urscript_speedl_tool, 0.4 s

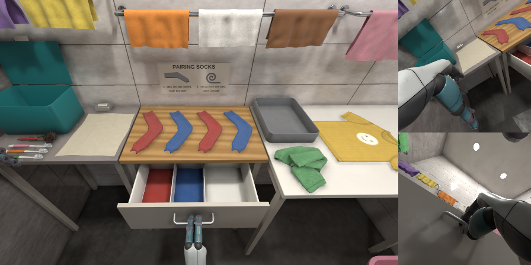R -17 660 264, 1 4 100, 0 -100 4, 0, tips 21 50 152, 32 61 153, 7 61 151. L -583 443 281, 0 100 0, 0 0 -100, 119, tips 21 14 152, 30 -130 154, 6 -130 154. Base. Head 0 42. Camera 1416, 0 67 74, 100 0 0

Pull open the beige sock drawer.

speedl(in_tool([-0.001, -0.001, -0.025, 0.00, 0.00, 0.00]), a=5) # right
rq_move(255) # right
set_thumb([0.000, 0.000, 0.000]) # right
set_index([0.000, 0.000, 0.000]) # right
set_middle([0.000, 0.000, 0.000]) # right
speedl(in_tool([0.000, 0.000, 0.000, 0.00, 0.00, 0.00]), a=5) # left
rq_move(0) # left
set_thumb([0.000, 0.000, 0.000]) # left
set_index([0.000, 0.000, 0.000]) # left
set_middle([0.000, 0.000, 0.000]) # left
set_base([0.000, 0.000, 0.000])
set_head([0.00, 0.00])
